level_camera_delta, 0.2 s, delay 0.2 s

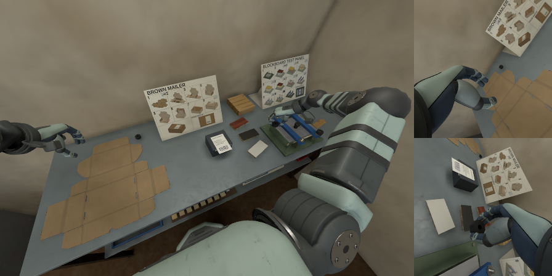R 358 529 497, 1 100 0, -91 1 41, 26, tips 13 20 104, 21 58 105, 6 58 105, -8 36 47. L -391 346 227, 0 100 0, 23 1 -97, 36, tips 12 -15 104, 20 -63 105, 6 -63 105, -8 -34 55. Base. Head -23 53. Camera 695, 0 80 60, 100 0 0

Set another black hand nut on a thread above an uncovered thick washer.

R497497497500500500485t502519495i498489497m499491497r500500500 L497500497500500500499t500500500m500500500r500500500 B508487500
